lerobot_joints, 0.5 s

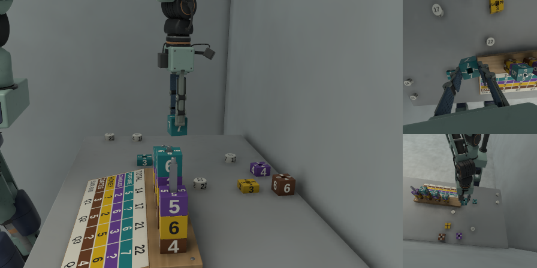R joints 46 42 54 108 -43 53 24, 499 -45 973, 0 1 -100, 7 -100 -1, 43. Torso joints 416. Base. Camera 308 -993 1197, 25 93 -27, 97 -25 4
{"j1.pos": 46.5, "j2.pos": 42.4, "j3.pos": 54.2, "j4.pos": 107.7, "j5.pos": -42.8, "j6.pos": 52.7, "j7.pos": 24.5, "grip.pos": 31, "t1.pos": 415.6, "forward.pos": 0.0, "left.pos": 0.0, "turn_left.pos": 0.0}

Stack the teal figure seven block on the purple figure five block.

{"j1.pos": 63.1, "j2.pos": 38.4, "j3.pos": 57.4, "j4.pos": 105.5, "j5.pos": -38.0, "j6.pos": 57.6, "j7.pos": 8.8, "grip.pos": 24, "t1.pos": 415.8, "forward.pos": 0.0, "left.pos": -0.1, "turn_left.pos": 0.0}
